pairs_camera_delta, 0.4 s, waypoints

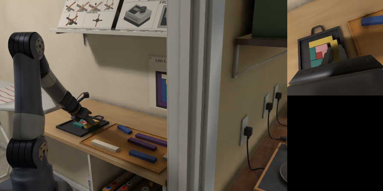R -272 133 1373, 42 54 73, 80 17 -58, 23. Base. Camera 591, -3 -95 -31

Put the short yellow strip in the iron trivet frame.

position x=+2 y=+11 z=+5 rotation rx=+0.4 ry=+0.0 rz=-0.2 grip=-10 | base forward=+0 left=+0 turn_left=+0.0
